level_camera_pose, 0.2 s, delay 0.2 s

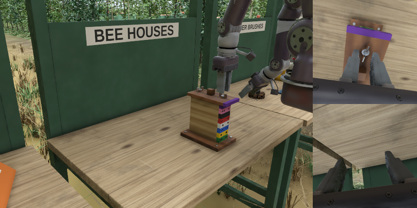R 454 401 1257, -37 77 52, -82 0 -58, 76. L 251 286 953, 0 100 1, -72 0 -69, 24. Base. Camera 514, 0 34 94, 100 0 0
R613600564463577552418500442076 L563571488500600501428500431024 B500500500

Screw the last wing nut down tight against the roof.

L563574488500600501429500430024
